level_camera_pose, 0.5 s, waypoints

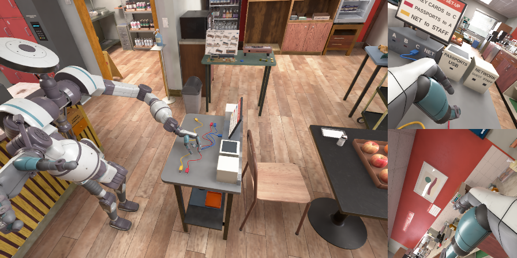R -346 351 232, 94 -3 -33, -33 -5 -94, 119, tips 21 -14 152, 30 130 154, 6 130 155. L -46 950 888, 22 57 -79, -96 0 -27, 17, tips 21 -32 153, 23 -84 155, 9 -55 92. Base. Camera 1023, -4 65 76, 100 6 0
R414588308594497467467495406119t500500500i500500500m500500500 L488738472522557421404500473017t500500500i500500500m500500500 B500500500

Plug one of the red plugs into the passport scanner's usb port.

L474744456479557420403500525018
